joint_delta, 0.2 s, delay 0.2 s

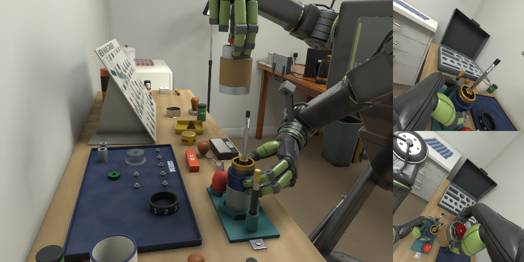R joints 113 27 -92 82 114 -64 -8, 519 -22 303, 0 0 -100, 44 90 0, 41, tips 15 19 124, 24 75 125, 6 76 125, -10 43 56, -22 41 51. L joints 90 -1 -127 102 31 -109 -143, 519 25 75, 90 -23 -37, -24 -97 1, 47, tips 15 -16 124, 24 -78 125, 6 -79 125, -10 -43 56, -22 -42 50. Torso joints 368. Base. Camera 859 405 350, -49 -80 -35, -86 51 3

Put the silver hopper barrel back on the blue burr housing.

R463448472517443570555485t502525494i498487497m500486496r500500500l501499501 L501500500501500499500485t501468491i499517497m500515497r500501500l500500500 B500500500
